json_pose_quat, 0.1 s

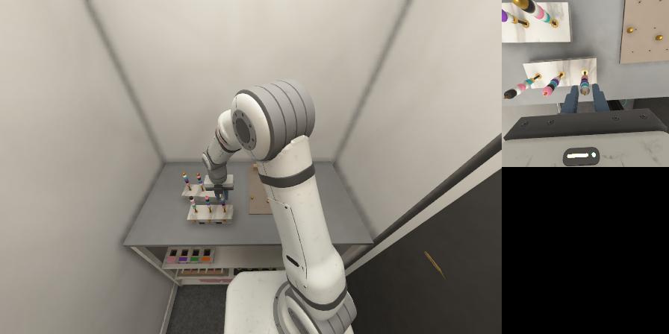R 451 260 1015, 1 0 -100, 0 -100 0, 25. Base. Camera 6 148 1617, 72 -2 -69, -3 -100 0
{"arm": {"position": [0.451, 0.260, 1.015], "rotation": [0.001, 1.000, -0.001, 0.004], "gripper": 0.025}, "base": [0.000, 0.000, 0.000]}

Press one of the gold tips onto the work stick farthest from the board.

{"arm": {"position": [0.453, 0.257, 1.037], "rotation": [0.001, 1.000, -0.001, 0.005]}}
